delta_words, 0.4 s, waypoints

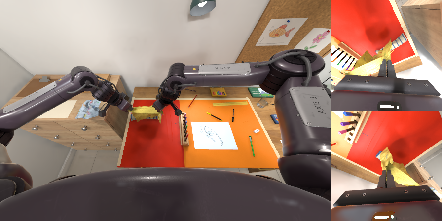R -31 519 363, -24 94 24, -71 0 -71, 2. L -202 519 364, 22 94 26, -76 0 64, 2. Base. Head 0 56. Camera 1529, 0 83 56, 100 0 0

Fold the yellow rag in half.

R left 1 down 10 near 57 tipnear 1 tipright 1 close 2 L left 1 down 11 near 57 tipnear 1 tipleft 1 close 2 B500500500 E499500
